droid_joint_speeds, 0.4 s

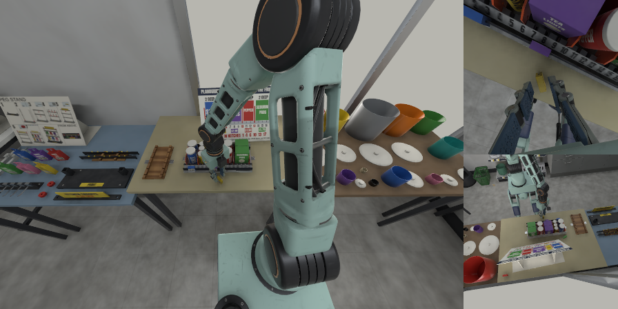R joints -5 28 25 127 -24 30 10, 371 166 856, 0 -1 -100, 61 -79 1, 32. Torso joints 347. Base. Camera -5 130 1477, 62 -4 -78, -7 -100 0

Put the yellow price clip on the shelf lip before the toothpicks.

[-0.06, 0.09, -0.08, 0.01, -0.07, -0.10, 0.07, 0.93, 0.000, 0.000, 0.000, 0.000]
